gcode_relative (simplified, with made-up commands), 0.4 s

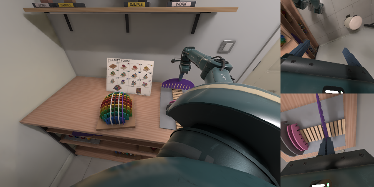R 335 -756 173, 2 -3 -100, 57 -82 4, 3. L 270 330 458, 1 0 -100, 0 100 0, 110. Base. Head -45 41. Camera 89 -60 586, 54 -54 -65, -71 -71 0

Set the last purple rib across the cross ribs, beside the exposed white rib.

T1 G91 G1 X38.0 Y40.4 Z67.7 A0.3 B0.3 C2.0 S0.1
